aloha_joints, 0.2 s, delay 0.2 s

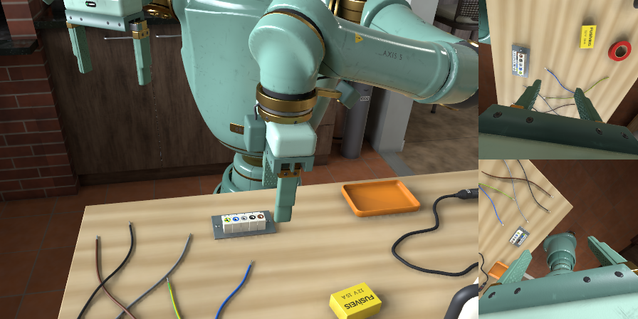R joints 130 23 -97 94 -101 114 -148, 477 -79 1093, 0 0 -100, 0 -100 0, 110. L joints 96 41 -69 90 136 -134 41, 552 236 996, 0 -3 -100, 83 56 -1, 65. Torso joints 258. Camera 967 376 1325, -77 -36 -53, -43 90 0
[1.671, 0.716, -1.211, 1.569, 2.377, -2.334, 0.721, 0.59, 2.260, 0.409, -1.691, 1.643, -1.767, 1.983, -2.577, 1.00, 0.258]

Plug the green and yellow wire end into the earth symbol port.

[1.488, 0.514, -1.043, 1.395, 2.182, -2.366, 0.158, 0.43, 2.273, 0.407, -1.691, 1.632, -1.762, 1.996, -2.591, 1.00, 0.256]
